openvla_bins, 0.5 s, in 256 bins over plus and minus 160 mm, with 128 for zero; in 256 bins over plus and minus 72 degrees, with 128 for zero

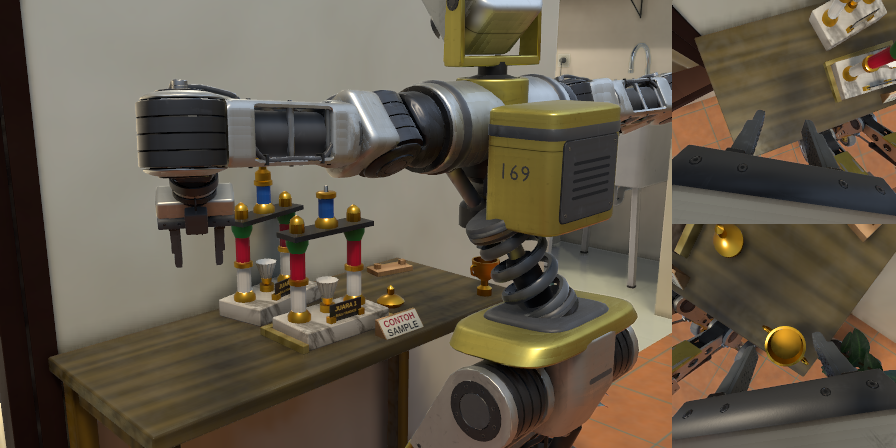R 321 54 1575, -30 92 24, 3 -24 97, 74. L -212 51 1140, -6 80 60, 98 -6 18, 50. Base. Camera 532, -1 -97 -24

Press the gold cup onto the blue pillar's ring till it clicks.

128 128 128 128 128 128 171 131 138 109 129 125 127 117 128 128 128
